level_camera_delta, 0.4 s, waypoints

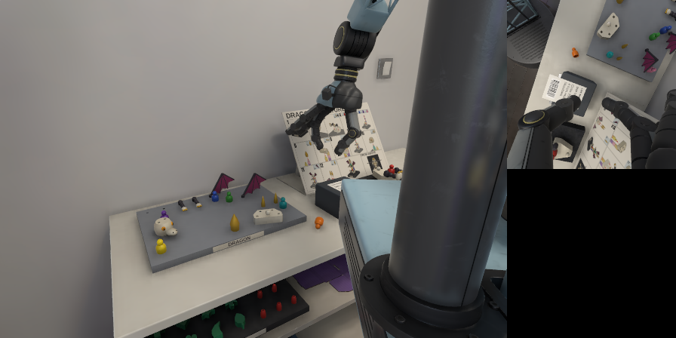R 211 211 774, -18 98 -4, -72 -11 68, 37, tips 0 -31 176, 30 125 157, 0 29 178, -30 125 157. Camera 409, -1 34 94, 100 4 0

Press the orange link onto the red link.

R490507477496563507501t500500500i500500500m500501500r500500500
